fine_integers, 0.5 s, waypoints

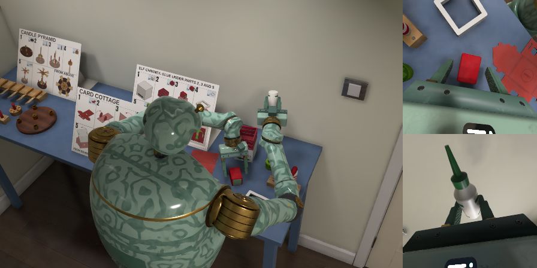R 699 -7 284, 89 46 7, -46 89 -1, 37. L 475 27 48, -33 -30 -89, -68 73 0, 75. Base. Camera -506 -599 1375, 57 45 -69, 58 -81 -6
69913,-683,28432,-3599,14645,3798,3682,47471,2706,4823,9953,-25087,2302,7528,0,0,0

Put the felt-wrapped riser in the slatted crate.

69901,-671,28451,-3630,14698,3798,3062,47452,2750,4850,10092,-25067,2307,4297,-4,-35,-1
